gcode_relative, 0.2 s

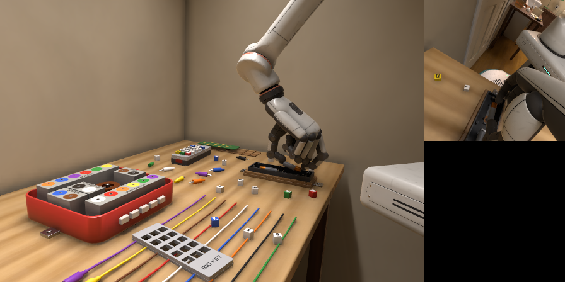R 445 158 38, 17 0 -99, -74 -66 -13, 25, tips 23 35 155, 23 99 157, 9 64 89, -14 60 79, -31 59 72. Base. Camera -252 636 281, 92 -32 -21, -33 -94 3

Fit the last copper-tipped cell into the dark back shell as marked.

G91 G1 X0.1 Y-0.1 Z1.4 A0.0 B0.0 C0.0 S10.0
